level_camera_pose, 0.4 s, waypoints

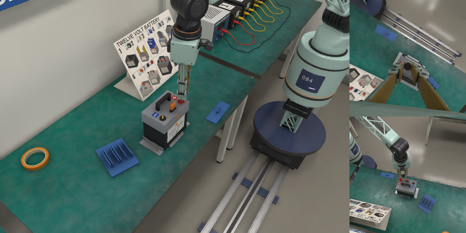R 56 689 796, 0 100 0, -23 1 -97, 27. Base. Camera 932, 3 72 69, 100 -3 0
R514672449500600500477501403027 B500500500

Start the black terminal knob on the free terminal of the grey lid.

R498672435499600499527500404022
